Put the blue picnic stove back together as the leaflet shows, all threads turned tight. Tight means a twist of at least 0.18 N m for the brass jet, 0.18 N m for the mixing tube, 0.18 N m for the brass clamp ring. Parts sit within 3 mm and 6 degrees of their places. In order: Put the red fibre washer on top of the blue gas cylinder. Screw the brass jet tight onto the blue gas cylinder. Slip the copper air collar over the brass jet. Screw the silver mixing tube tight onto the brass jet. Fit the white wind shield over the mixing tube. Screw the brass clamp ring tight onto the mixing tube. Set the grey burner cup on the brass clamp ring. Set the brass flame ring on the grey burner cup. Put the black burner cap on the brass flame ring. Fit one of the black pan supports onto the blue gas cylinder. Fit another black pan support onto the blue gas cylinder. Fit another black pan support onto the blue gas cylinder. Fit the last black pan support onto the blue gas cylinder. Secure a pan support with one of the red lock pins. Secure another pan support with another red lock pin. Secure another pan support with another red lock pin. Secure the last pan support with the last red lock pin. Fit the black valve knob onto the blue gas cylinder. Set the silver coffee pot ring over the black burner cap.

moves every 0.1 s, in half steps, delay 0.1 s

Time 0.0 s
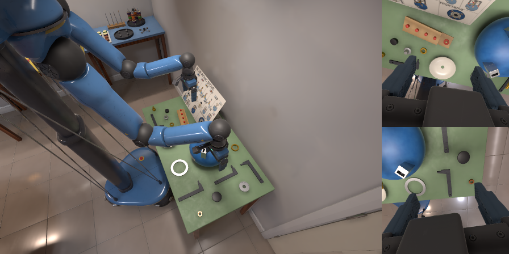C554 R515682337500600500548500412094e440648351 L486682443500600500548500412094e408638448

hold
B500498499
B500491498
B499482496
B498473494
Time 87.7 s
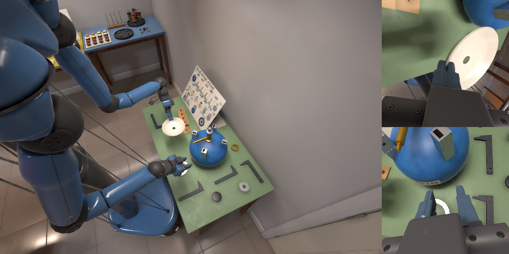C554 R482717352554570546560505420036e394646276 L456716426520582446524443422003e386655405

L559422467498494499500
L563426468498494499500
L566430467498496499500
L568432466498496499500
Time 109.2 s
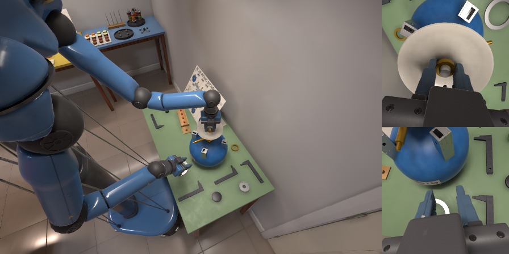C554 R482717351554570546560505420036e394646276 L513693387500600500401500514031e433639395

L499500502500616500500
L499500502500616500500
L499500502500616500500
L499500502500606500500
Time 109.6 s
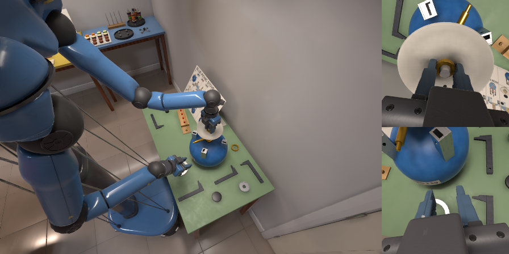C554 R482717351554570546560505420036e394646276 L513693387500600500449500586031e433639395

L499500502500566500500
hold
hold
L499498502500500500500
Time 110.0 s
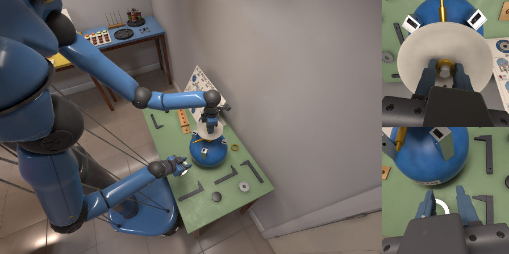C554 R482717351554570546560505420036e394646276 L513693387500600500487500599031e433639395

hold
L499498502500500500510
L499498502500498500507
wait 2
L500500500500492500500
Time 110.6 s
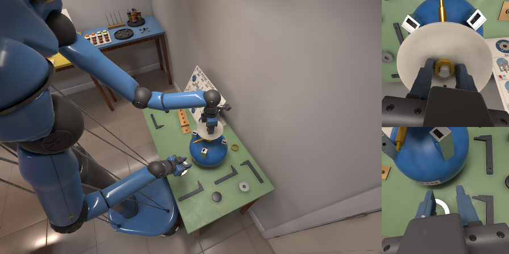C554 R482717352554570546560505420036e394646276 L513693387500600500486500599038e433639395

L501500498500452500500
L501500498500408500500
L500500500500388500500
L499500502500384500500
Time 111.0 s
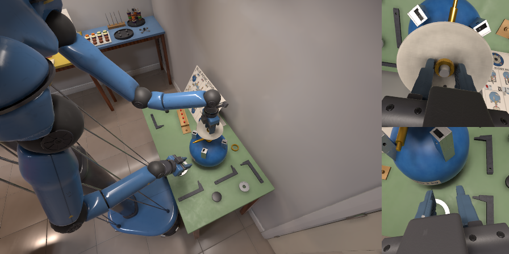C554 R482717352554570546560505420036e394646276 L513693387500600500452500588038e433639395

L499498502500384500500
L498498499500384500500
L498500499500386500500
L498500499500386500500
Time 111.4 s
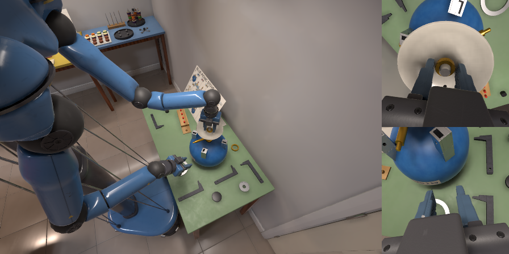C554 R482717352554570546560505420036e394646276 L513693387501600500402501518038e433639396

L500500500499384502500
L500500500499384502500
L500498500500384500500
L498500499500384500500
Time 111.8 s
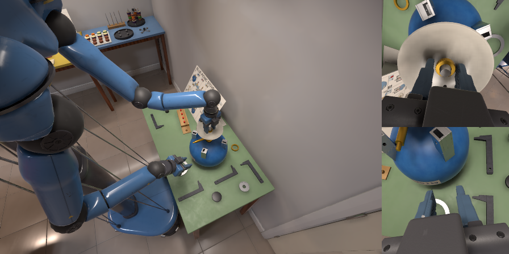C554 R482717352554570546560505420036e394646276 L512693387500600500424500435038e433639396

L498500499500386500500
L498500499500386500500
L501498498500384500500
L501500498500384500500
